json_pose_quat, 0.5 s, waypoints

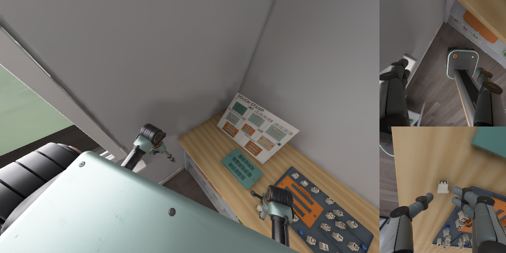R 305 -306 57, -3 -18 -98, 99 -17 0, 36, tips 0 -27 146, 12 26 147, -12 26 147. L 321 291 154, 0 0 -100, 0 -100 0, 126, tips 0 75 145, 12 -74 147, -12 -74 147. Base. Camera 118 29 844, 54 23 -81, 39 -92 0
{"right": {"position": [0.305, -0.306, 0.057], "rotation": [0.059, 0.762, 0.641, -0.072], "gripper": 0.036, "thumb": [0.000, -0.027, 0.146], "index": [0.012, 0.026, 0.147], "middle": [-0.012, 0.026, 0.147]}, "left": {"position": [0.321, 0.291, 0.154], "rotation": [0.001, 1.000, 0.000, -0.001], "gripper": 0.126, "thumb": [0.000, 0.075, 0.145], "index": [0.012, -0.074, 0.147], "middle": [-0.012, -0.074, 0.147]}, "base": [0.000, 0.000, 0.000]}

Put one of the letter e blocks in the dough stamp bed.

{"right": {"position": [0.306, -0.305, 0.051], "rotation": [0.095, 0.777, 0.611, -0.121], "gripper": 0.035}}
